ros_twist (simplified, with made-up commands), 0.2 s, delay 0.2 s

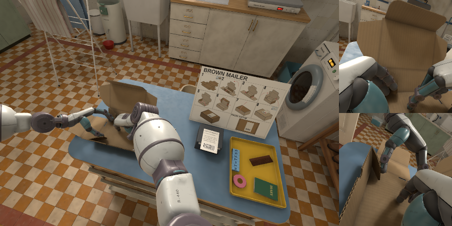R 784 -4 21, -1 1 -100, 24 97 1, 66, tips 21 -1 153, 23 115 154, 8 54 91. L 778 109 43, 4 -74 -67, -100 -4 -1, 81, tips 21 -8 153, 30 -109 155, 6 -109 155. Base. Camera 443 -297 730, 60 14 -79, 28 -96 5

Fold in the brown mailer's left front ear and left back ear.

right_twist: {linear: {x: 0.000, y: 0.000, z: 0.000}, angular: {x: 0.00, y: 0.00, z: 0.00}}
right_gripper: {position: 0.062}
right_thumb: {thumb_x: -0.004, thumb_y: -0.013, thumb_z: -0.001}
right_index: {index_x: -0.003, index_y: 0.009, index_z: -0.001}
right_middle: {middle_x: 0.000, middle_y: 0.000, middle_z: 0.000}
left_twist: {linear: {x: -0.002, y: 0.176, z: 0.011}, angular: {x: 0.00, y: 0.00, z: 0.00}}
left_gripper: {position: 0.081}
left_thumb: {thumb_x: 0.000, thumb_y: 0.000, thumb_z: 0.000}
left_index: {index_x: 0.000, index_y: 0.000, index_z: 0.000}
left_middle: {middle_x: 0.000, middle_y: 0.000, middle_z: 0.000}
cmd_vel: {linear: {x: 0.000, y: 0.000}, angular: {z: 0.00}}
